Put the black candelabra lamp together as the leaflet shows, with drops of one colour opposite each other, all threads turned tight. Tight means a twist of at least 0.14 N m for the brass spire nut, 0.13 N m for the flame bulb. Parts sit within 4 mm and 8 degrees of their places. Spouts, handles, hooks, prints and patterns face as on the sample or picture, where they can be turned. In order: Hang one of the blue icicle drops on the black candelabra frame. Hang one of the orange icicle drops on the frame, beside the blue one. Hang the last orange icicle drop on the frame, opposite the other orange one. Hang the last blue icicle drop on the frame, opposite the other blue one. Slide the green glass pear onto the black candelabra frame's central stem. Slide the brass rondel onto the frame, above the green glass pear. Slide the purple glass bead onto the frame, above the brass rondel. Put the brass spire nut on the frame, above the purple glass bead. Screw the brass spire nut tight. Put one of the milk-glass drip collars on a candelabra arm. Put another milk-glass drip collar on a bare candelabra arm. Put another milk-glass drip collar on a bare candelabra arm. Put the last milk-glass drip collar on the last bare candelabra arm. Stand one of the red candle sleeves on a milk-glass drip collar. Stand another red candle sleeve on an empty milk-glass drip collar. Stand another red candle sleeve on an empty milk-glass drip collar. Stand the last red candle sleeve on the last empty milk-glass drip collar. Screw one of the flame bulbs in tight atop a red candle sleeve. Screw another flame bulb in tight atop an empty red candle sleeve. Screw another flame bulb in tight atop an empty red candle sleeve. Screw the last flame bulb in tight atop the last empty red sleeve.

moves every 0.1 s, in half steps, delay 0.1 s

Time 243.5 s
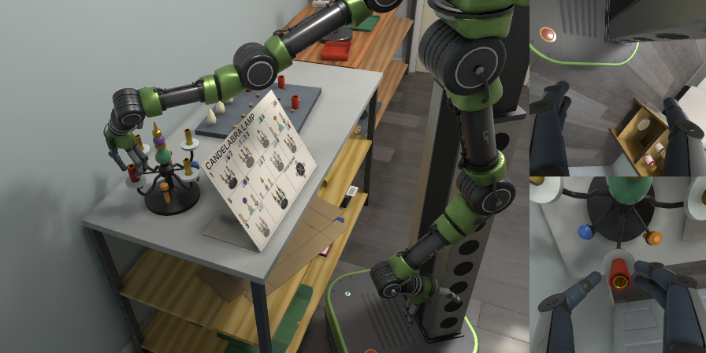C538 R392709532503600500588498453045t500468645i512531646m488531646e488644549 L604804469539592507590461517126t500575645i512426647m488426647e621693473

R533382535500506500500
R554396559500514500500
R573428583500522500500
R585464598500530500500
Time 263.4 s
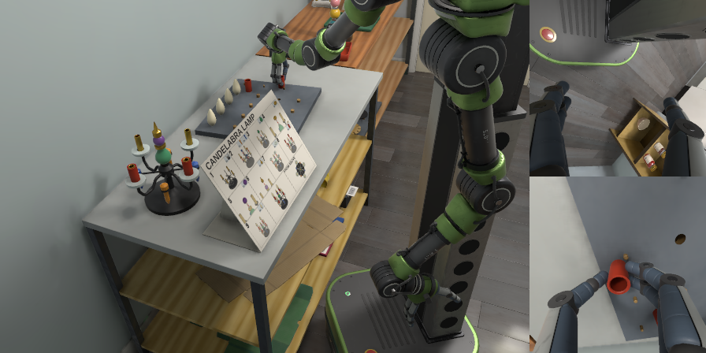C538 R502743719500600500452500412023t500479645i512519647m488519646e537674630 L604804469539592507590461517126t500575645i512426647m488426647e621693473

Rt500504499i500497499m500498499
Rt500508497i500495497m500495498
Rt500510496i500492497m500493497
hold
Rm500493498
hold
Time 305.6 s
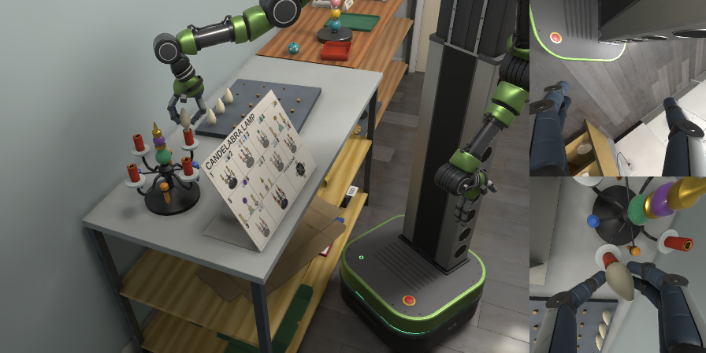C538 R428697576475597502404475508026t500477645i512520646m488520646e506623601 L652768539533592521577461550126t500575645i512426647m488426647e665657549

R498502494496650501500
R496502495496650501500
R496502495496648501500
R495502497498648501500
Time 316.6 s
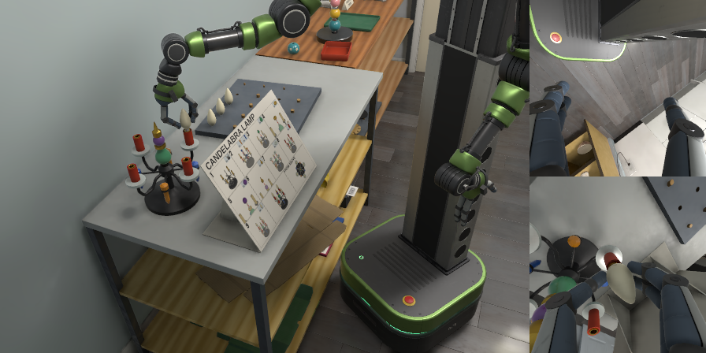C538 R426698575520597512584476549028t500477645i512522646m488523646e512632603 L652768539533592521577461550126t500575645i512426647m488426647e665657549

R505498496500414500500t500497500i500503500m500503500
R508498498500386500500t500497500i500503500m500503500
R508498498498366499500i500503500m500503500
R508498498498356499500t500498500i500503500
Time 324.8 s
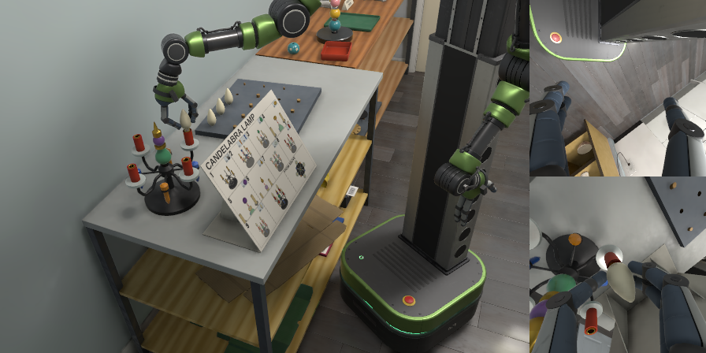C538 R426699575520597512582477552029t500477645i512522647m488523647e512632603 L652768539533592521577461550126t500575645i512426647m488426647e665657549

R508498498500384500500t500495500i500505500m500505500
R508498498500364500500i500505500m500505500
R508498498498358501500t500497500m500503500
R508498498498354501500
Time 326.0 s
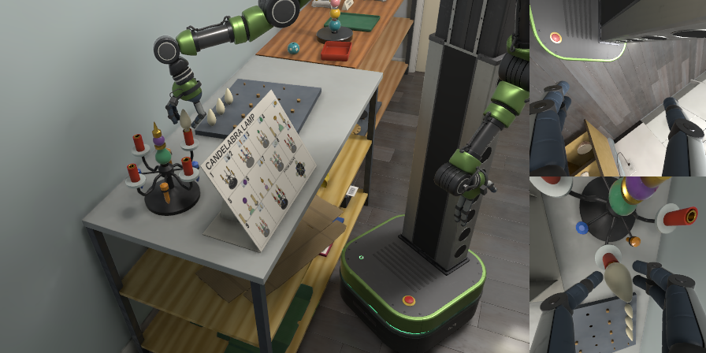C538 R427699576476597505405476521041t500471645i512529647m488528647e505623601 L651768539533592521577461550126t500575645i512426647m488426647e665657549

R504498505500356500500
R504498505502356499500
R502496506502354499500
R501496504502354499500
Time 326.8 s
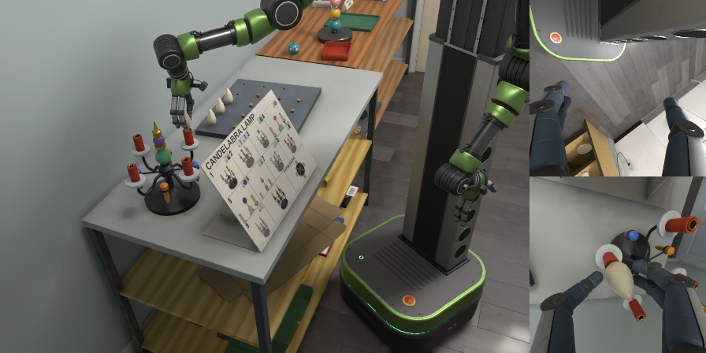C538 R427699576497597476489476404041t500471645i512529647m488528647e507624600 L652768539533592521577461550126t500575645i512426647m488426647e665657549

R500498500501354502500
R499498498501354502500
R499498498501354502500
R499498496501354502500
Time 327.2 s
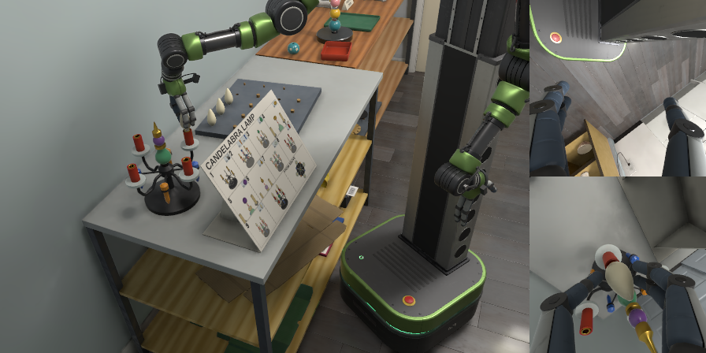C538 R427699576516597481564475428041t500471645i512529647m488528647e510629601 L652768539533592521577461550126t500575645i512426647m488426647e665657549

R499498496501358504500
R499498498501380504500
R499498498501408504500
R500498500501444502500
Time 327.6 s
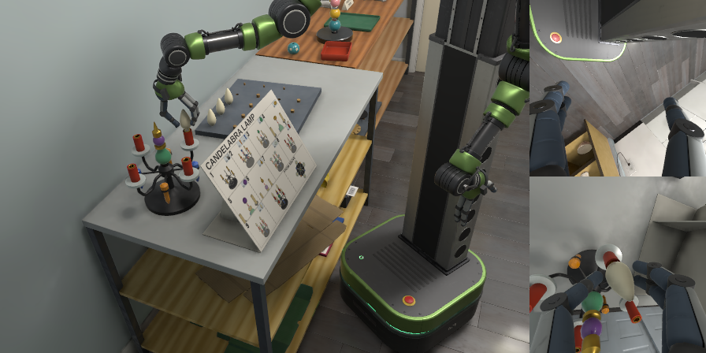C538 R427699575524597498597476492041t500471645i512529647m488528647e512631602 L652768539533592521577461550126t500575645i512426647m488426647e665657549

hold
R502498501
hold
hold
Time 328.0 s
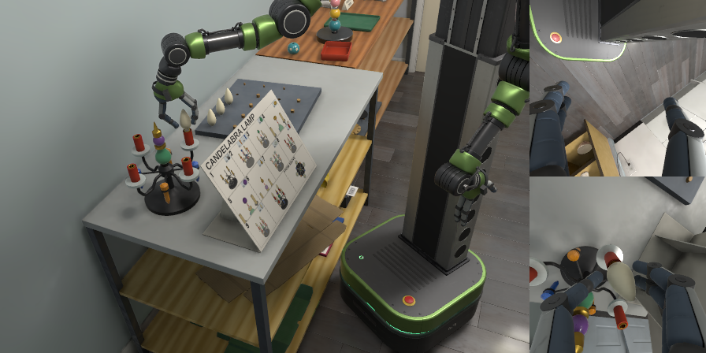C538 R426698575523597502597477510041t500471645i512529647m488528647e512632602 L652768539533592521577461550126t500575645i512426647m488426647e665657549

hold
Rt500505500i500495500m500495500
hold
Ri500495500m500495500
R502498501500504500500t500504500i500495500m500495500
R502498501500520500500t500504500i500495500m500495500
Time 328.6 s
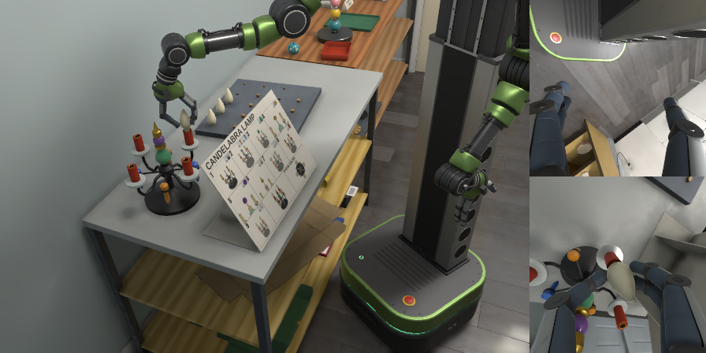C538 R426698575523597502597477510032t500475645i512524647m488524647e513632602 L652768539533592521577461550126t500575645i512426647m488426647e665657549

R502498501500540500500t500504500i500494500m500499500
R501498504500554500500t500503499i500497499m500497499
R501498504500562500500t500509496i500492497m500491497
R503498503500564500500t500515494i500488495m500487495
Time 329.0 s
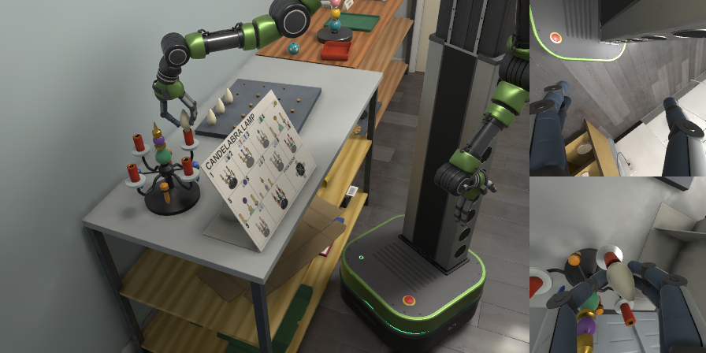C538 R426698576523597498597476492028t500477646i512522647m488523647e512631602 L652768539533592521577461550126t500575645i512426647m488426647e665657549

R503498503500564500500m500487496
R503496503500562500500t500514495i500488496
R503496503500562500500t500514495m500487496
R503496503500564500500t500515495i500487496
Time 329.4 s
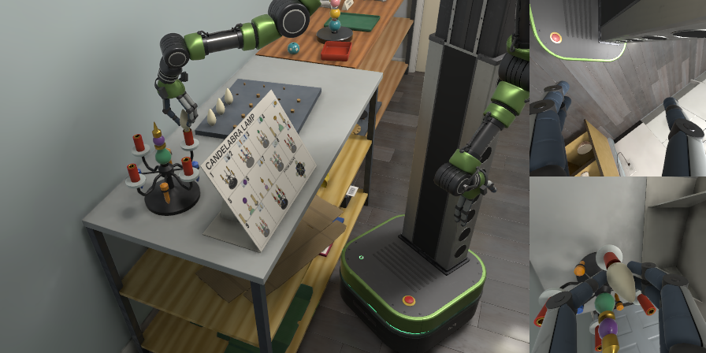C538 R426699576521597489588476458026t500479644i512521646m488521646e512631602 L651768539533592521577461550126t500575645i512426647m488426647e665657549

R502496501500564500500
R502496501502564499500t500516494i500486495m500486495
R504496501502562499500
R504496501500562500500
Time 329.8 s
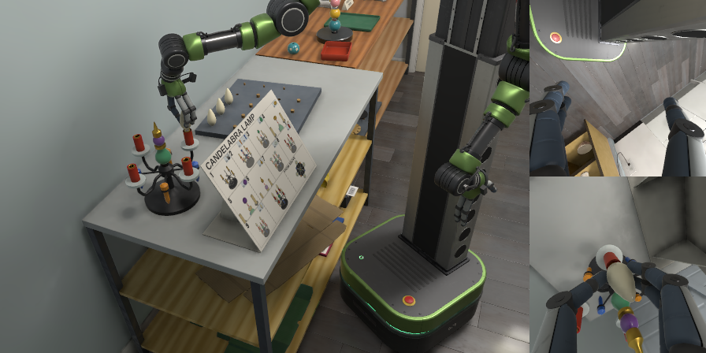C538 R427699576516597482567476430026t500479644i512521646m488521646e511629601 L652768539533592521577461550126t500575645i512426647m488426647e665657549

R504496501500564500500
R505496503500564500500
R504496501500564500500
R504496501500562500500
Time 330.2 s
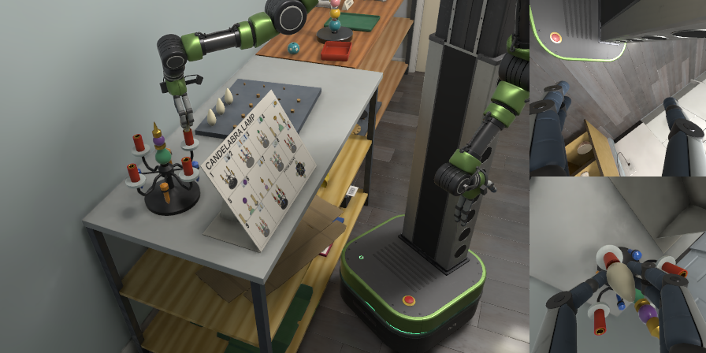C538 R427699576510597478541476412025t500479644i512521646m488521646e510628600 L652768539533592521577461550126t500575645i512426647m488426647e665657549

R504496501500562500500
R504496501500564500500
R504496501500564500500
R504496501500564500500
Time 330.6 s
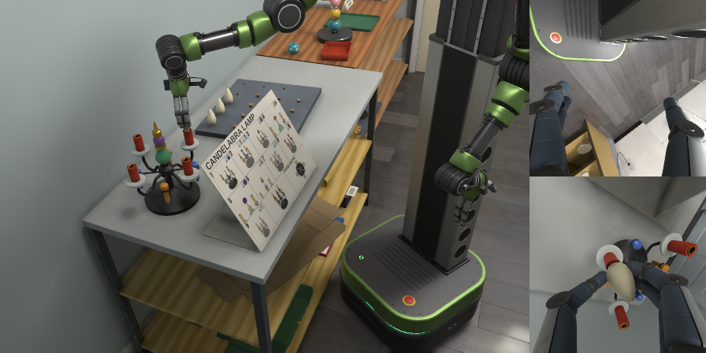C538 R427699576500597476503476403025t500479644i512521646m488521646e508626600 L652768539533592521577461550126t500575645i512426647m488426647e665657549

R504496499500564500500
R504496499499564498500
R504496499499562498500
R504496499500562500500
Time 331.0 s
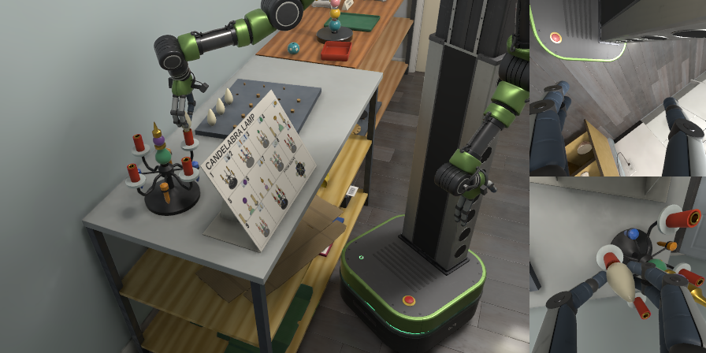C538 R427699576493597478472477407025t500479644i512521646m488521646e507624599 L652768539533592521577461550126t500575645i512426647m488426647e665657549

R504496499500564500500
R504496499498564501500
R504496499498564501500
R504496499498564501500
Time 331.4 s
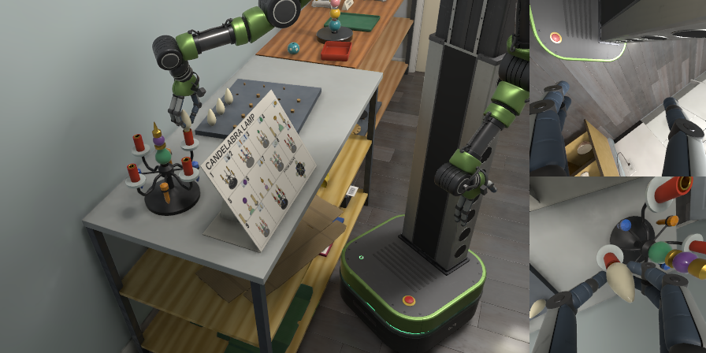C538 R428699576486597482440477423025t500478644i512521646m488521646e505622599 L652768539533592521577461550126t500575645i512426647m488426647e665657549

R503496497498564501500
R503496497498564501500
R503496497498564499500
R503496497498566499500
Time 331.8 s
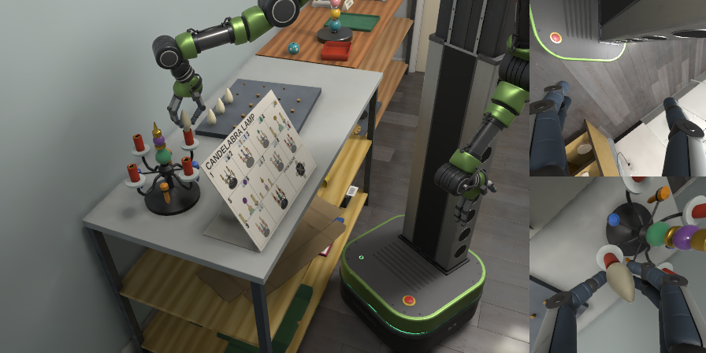C538 R428699576479597489415476453026t500478644i512520646m488521646e505622600 L652768539533592521577461550126t500575645i512426647m488426647e665657549

R501498504500484500500t500517494i500489497m500485495
R502498506501462502500
hold
hold
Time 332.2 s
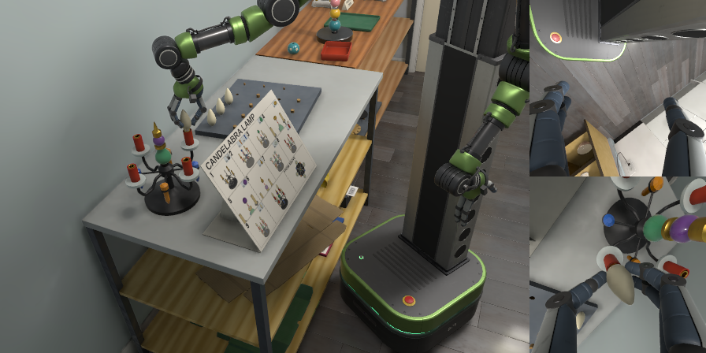C538 R428699575479597490412477458025t500478644i512519646m488522646e505622600 L652768539533592522577461550126t500575645i512426647m488426647e665657549

hold
R501498504500524500500
R501498502500548500500
R501498502500566500500
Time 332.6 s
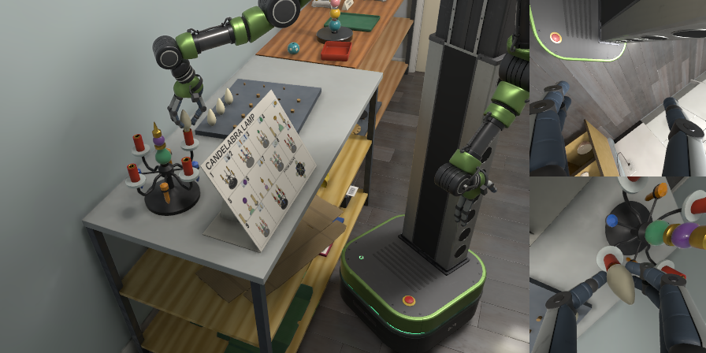C538 R428699575479597490413476456025t500478644i512519646m488522646e505622600 L652768539533592521577461550126t500575645i512426647m488426647e665657549

R499498502500570500500
R499498502500562500500
R503498503500496500500i500493498m500483495
R503498503
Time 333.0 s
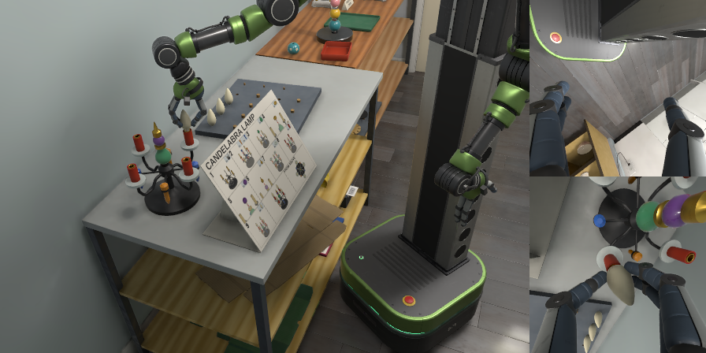C538 R428699575477597499403477488025t500478644i512517646m488523646e504621600 L652768539533592522577461550126t500575645i512426647m488426647e665657549

hold
hold
hold
R502498501498520501500
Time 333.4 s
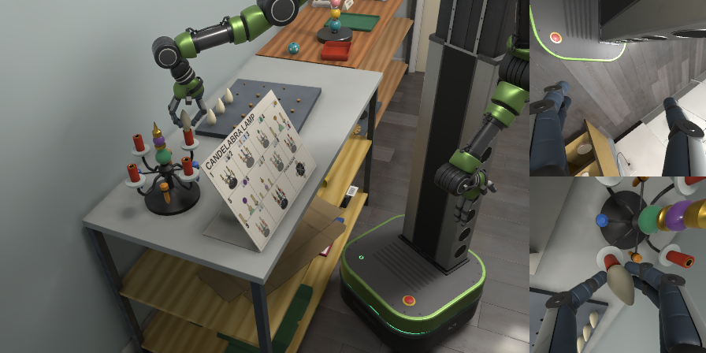C538 R428699575477597496405477478025t500478644i512518646m488523647e504621599 L652768539533592521577461550126t500575645i512426647m488426647e665657549

R501498502498538501500
R501498502500544500500
R501498502500538500500
R502498501500494500500
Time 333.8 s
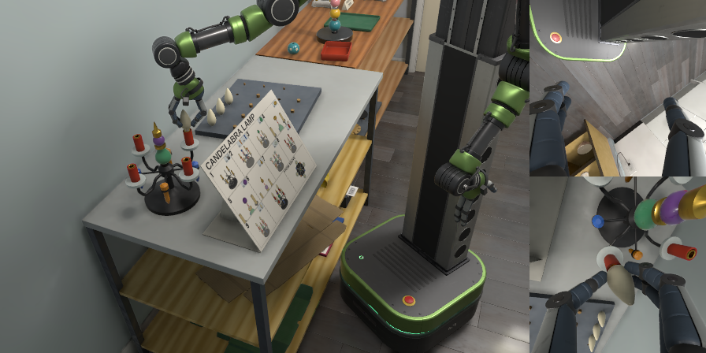C538 R428699575477597499403477492025t500478644i512517646m488523647e504621600 L652768539533592521577461550126t500575645i512426647m488426647e665657549

Rm500482494
hold
hold
hold
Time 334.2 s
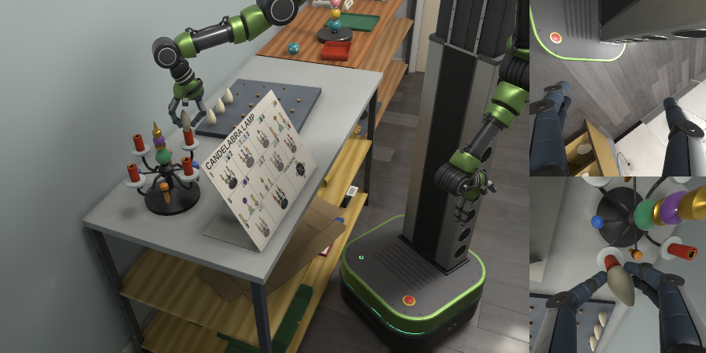C538 R428699574477597499403477490025t500478644i512517646m488523647e504621599 L652768539533592521577461550126t500575645i512426647m488426647e665657549

R502498501
hold
hold
hold
R502498501500500500500
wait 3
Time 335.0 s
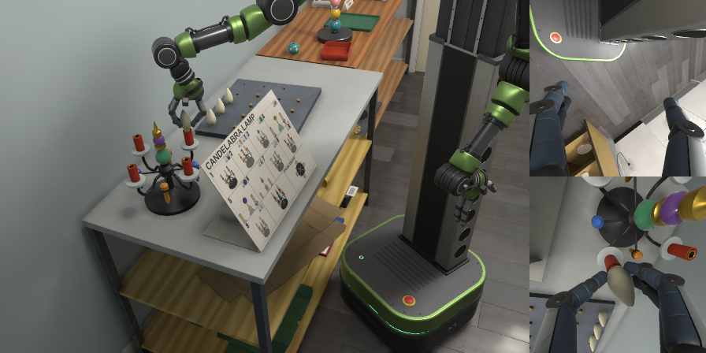C538 R428699574477597499403477490025t500478644i512517646m488523647e504620599 L652768539533592521577461550126t500575645i512426647m488426647e665657549

Rt500516494i500495498
R503498503498498501500t500508497i500497499m500491497
R504498505498492501500t500499500i500501500m500500501
R504498505498474501500t500498500i500502500m500502500
R504498507500450500500t500498500i500503500m500503500
R505498509500418500500t500497500i500504500m500504499
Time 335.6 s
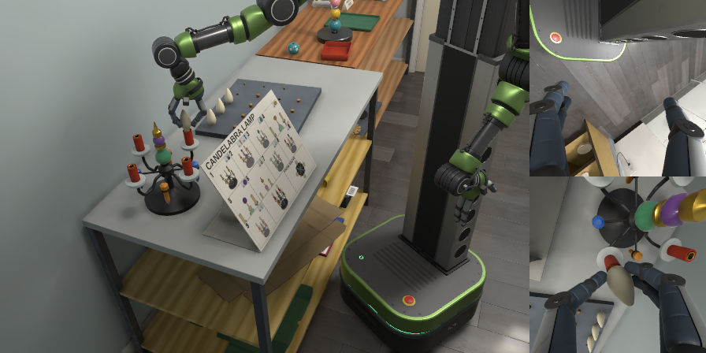C538 R428699574477597497404477486028t500476645i512518646m488524648e504621599 L652768539533592521577461550126t500575645i512426647m488426647e665657549

R505498511500390500500t500495500i500509500m500505499
R503498512500374500500t500495501i500510501m500503500
R503498510500366500500t500497501m500501500
R502498508500364500500i500503500
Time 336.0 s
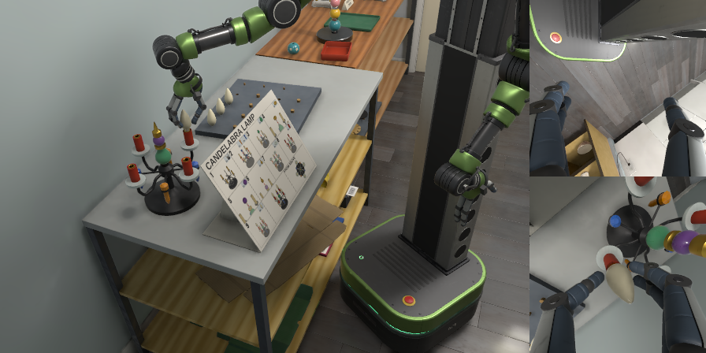C538 R428699576481597485425476438039t500472645i512526646m488529647e506623600 L652768539533592521577461550126t500575645i512426647m488426647e665657549

R500498506500364500500
R500498506502364501500
R497498505502364501500
R497498503502362501500
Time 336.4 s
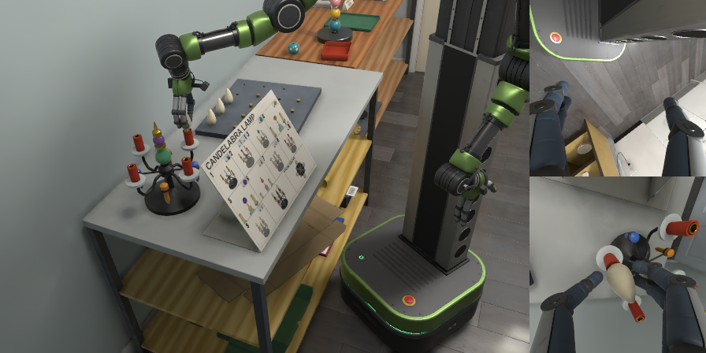C538 R428699576497597476490475404041t500470646i512529646m488529647e509627600 L652768539533592521577461550126t500575645i512426647m488426647e665657549

R496498501502362499500
R496498499502364501500
R495496497501364502500
R497498497501364502500
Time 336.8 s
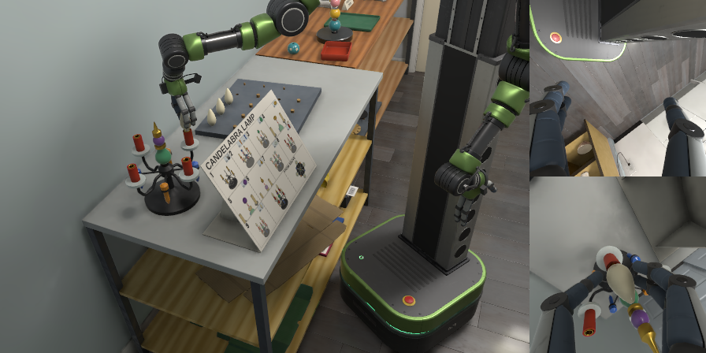C538 R427699576515597481562476425041t500470646i512529646m488529647e511630601 L652768539533592521577461550126t500575645i512426647m488426647e665657549

R497498497501368502500
R499498496501388502500
R499498498501414502500
R500498500501448502500
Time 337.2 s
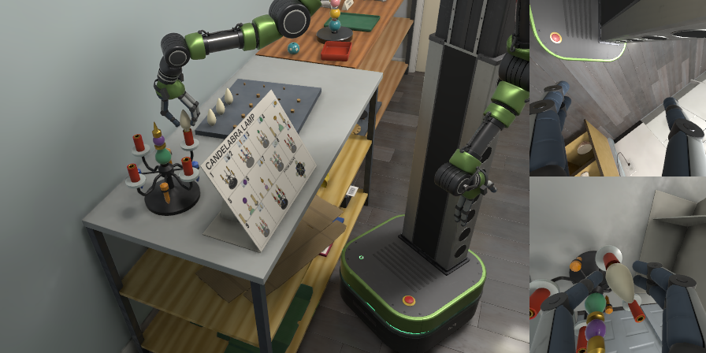C538 R427699576524597497596476487041t500470646i512529646m488529647e512632602 L652768539533592521577461550126t500575645i512426647m488426647e665657549

hold
hold
hold
hold
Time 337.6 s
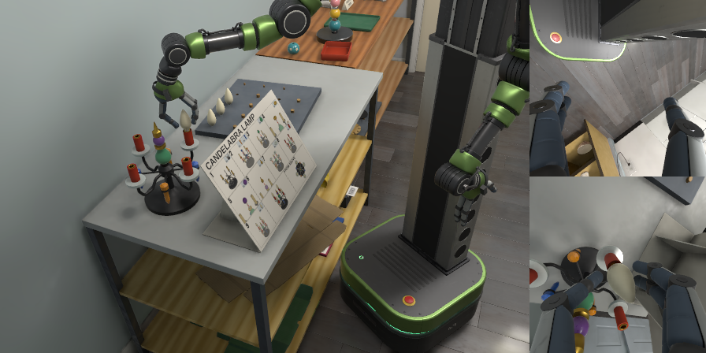C538 R426699576523597502597477509041t500470646i512529646m488529647e513632603 L652768539533592521577461550126t500575645i512426647m488426647e665657549

R504498499t500504500i500497501m500495500
R503496497t500505500i500496501
R503496495500498500500t500505500i500496500m500495500
R501496498500504500500t500505500i500495500m500495500
R502498501500532500500t500505500i500494500m500495500
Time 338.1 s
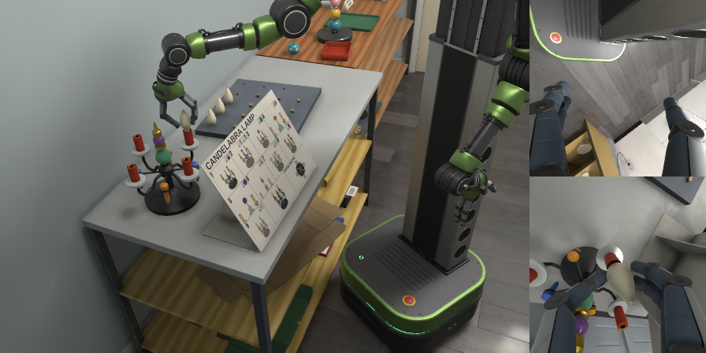C538 R426699576523597502597477510033t500475646i512526647m488525647e513632602 L652768539533592521577461550126t500575645i512426647m488426647e665657549

R503498503500562500500t500505500m500495500
R503498503500570500500t500503499i500498499m500497499
R503500503500560500500t500510496i500494497m500491497
R502498501500538500500t500517493i500489496m500486495
